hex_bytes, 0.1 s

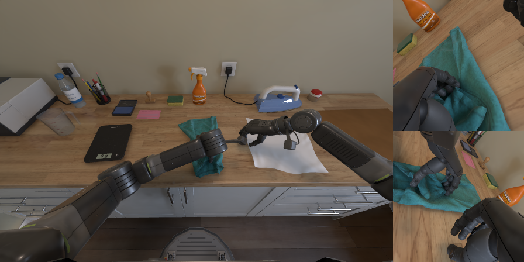R 214 492 377, -12 99 7, -86 -14 49, 14, tips 15 32 124, 21 61 126, 4 62 126, -13 62 122, -28 64 109. L 56 546 375, 0 100 0, 9 0 -100, 84, tips 15 3 124, 21 -96 126, 4 -96 125, -12 -96 122, -28 -97 106. Base. Head 0 48. Camera 1480, 0 74 67, 100 0 0

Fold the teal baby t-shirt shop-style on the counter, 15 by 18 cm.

800800800800800800DAA80080080080080080080080080080080080080080080080080080080080080030F7FF7B48008018368007FF8438008008368007FE83281B800800800800800
